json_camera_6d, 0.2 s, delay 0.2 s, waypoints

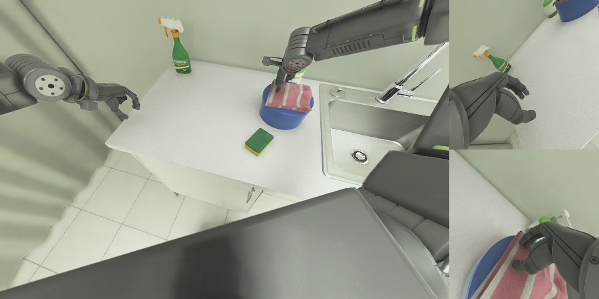R 206 -244 585, 0 52 86, 28 -82 50, 32, tips 13 17 104, 20 61 106, 5 61 105, -8 34 56, -18 33 50. L -301 -123 489, 2 49 87, -44 79 -44, 32, tips 13 -17 105, 20 -61 106, 5 -62 105, -8 -34 56, -18 -33 50. Camera 1389, 0 -52 -86
{"right": {"position": [0.206, -0.244, 0.585], "rotation": [-0.959, -0.242, 0.145, 0.282, -0.821, 0.497], "gripper": 0.032, "thumb": [0.013, 0.017, 0.104], "index": [0.020, 0.061, 0.106], "middle": [0.005, 0.061, 0.105], "ring": [-0.008, 0.034, 0.056], "little": [-0.018, 0.033, 0.050]}, "left": {"position": [-0.301, -0.123, 0.489], "rotation": [0.899, 0.375, -0.228, -0.439, 0.786, -0.435], "gripper": 0.032, "thumb": [0.013, -0.017, 0.105], "index": [0.020, -0.061, 0.106], "middle": [0.005, -0.062, 0.105], "ring": [-0.008, -0.034, 0.056], "little": [-0.018, -0.033, 0.050]}}

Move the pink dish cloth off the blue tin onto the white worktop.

{"right": {"position": [0.206, -0.241, 0.589], "rotation": [-0.962, -0.234, 0.141, 0.273, -0.823, 0.498], "gripper": 0.032, "thumb": [0.013, 0.016, 0.105], "index": [0.020, 0.061, 0.106], "middle": [0.005, 0.061, 0.105], "ring": [-0.008, 0.034, 0.056], "little": [-0.017, 0.033, 0.050]}, "left": {"position": [-0.301, -0.123, 0.490], "rotation": [0.901, 0.370, -0.226, -0.433, 0.789, -0.437], "gripper": 0.031, "thumb": [0.013, -0.017, 0.105], "index": [0.020, -0.061, 0.106], "middle": [0.005, -0.061, 0.105], "ring": [-0.008, -0.034, 0.056], "little": [-0.017, -0.033, 0.050]}}
